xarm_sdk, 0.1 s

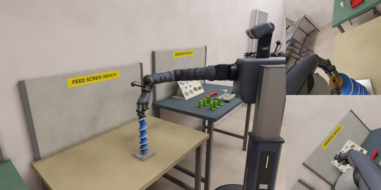R 438 -67 594, -1 100 -6, 100 1 5, 96, tips 15 -12 123, 21 106 124, 4 106 125, -13 107 122, -28 104 102. L -113 742 294, 1 0 -100, 98 -22 1, 27, tips 16 -26 124, 24 -68 125, 6 -68 125, -10 -40 58, -21 -40 53. Camera -1236 565 731, 95 14 -27, 13 -99 -4
right.set_servo_cartesian([438.2, -66.6, 593.7, 137.9, -85.7, 132.4])
right.set_gripper_position(850)
right.move_thumb(14.9, -12.0, 123.1)
right.move_index(21.1, 105.6, 124.2)
right.move_middle(3.9, 106.3, 125.3)
right.move_ring(-12.5, 106.7, 121.6)
right.move_little(-28.1, 104.4, 102.2)
left.set_servo_cartesian([-112.9, 741.9, 294.1, 179.5, -0.4, 77.5])
left.set_gripper_position(237)
left.move_thumb(16.0, -26.1, 123.7)
left.move_index(23.6, -67.7, 125.2)
left.move_middle(6.4, -68.1, 124.6)
left.move_ring(-9.6, -40.5, 58.3)
left.move_little(-21.2, -40.1, 53.0)

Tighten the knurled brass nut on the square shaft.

right.set_servo_cartesian([438.0, -66.0, 593.7, 138.0, -85.7, 132.3])
left.set_servo_cartesian([-113.9, 742.2, 293.9, 180.0, -0.2, 56.5])
left.set_gripper_position(104)
left.move_thumb(16.3, -37.2, 120.5)
left.move_index(22.8, -61.0, 123.4)
left.move_middle(6.5, -62.0, 122.7)
left.move_ring(-9.6, -41.5, 56.3)
left.move_little(-21.2, -41.0, 51.0)
